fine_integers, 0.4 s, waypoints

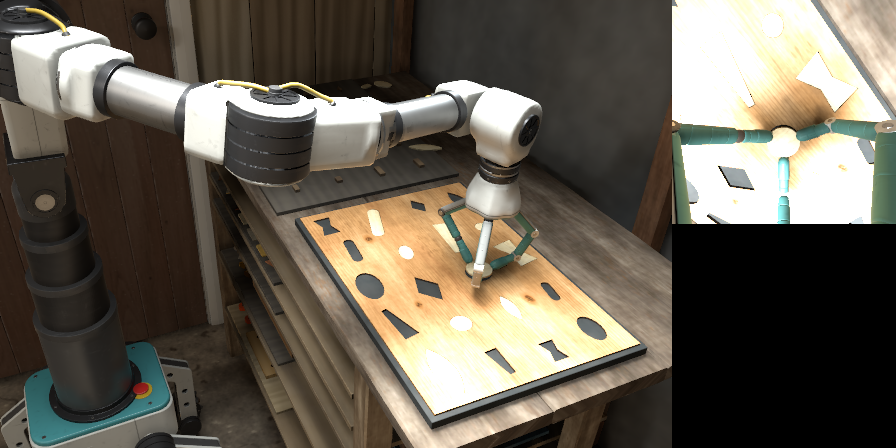R 625 -484 5, -1 4 -100, 31 -95 -4, 35, tips 0 -23 166, 21 12 167, -22 12 167. Base. Camera 32 -1200 716, 35 75 -56, 91 -42 0
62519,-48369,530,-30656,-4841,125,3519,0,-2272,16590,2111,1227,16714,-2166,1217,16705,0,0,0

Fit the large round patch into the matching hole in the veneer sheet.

62563,-48364,-198,-30663,-4826,111,2035,0,-2051,16474,1691,1022,16563,-1758,983,16550,0,-1,0
